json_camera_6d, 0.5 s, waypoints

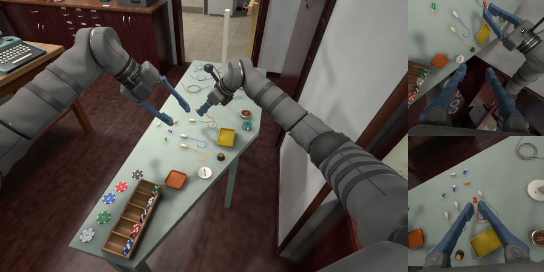R -6 -103 847, -47 36 80, 56 -58 59, 12. L -80 -67 621, 58 49 65, 78 -57 -26, 50. Camera 629, 0 -71 -70
{"right": {"position": [-0.006, -0.103, 0.847], "rotation": [-0.676, -0.733, -0.072, 0.564, -0.579, 0.589], "gripper": 0.012}, "left": {"position": [-0.080, -0.067, 0.621], "rotation": [-0.244, -0.655, 0.715, 0.778, -0.573, -0.259], "gripper": 0.050}}

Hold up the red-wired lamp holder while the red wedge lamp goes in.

{"right": {"position": [-0.003, -0.062, 0.914], "rotation": [-0.674, -0.735, -0.075, 0.567, -0.580, 0.585], "gripper": 0.006}, "left": {"position": [-0.080, -0.066, 0.621], "rotation": [-0.244, -0.655, 0.715, 0.777, -0.573, -0.260], "gripper": 0.050}}
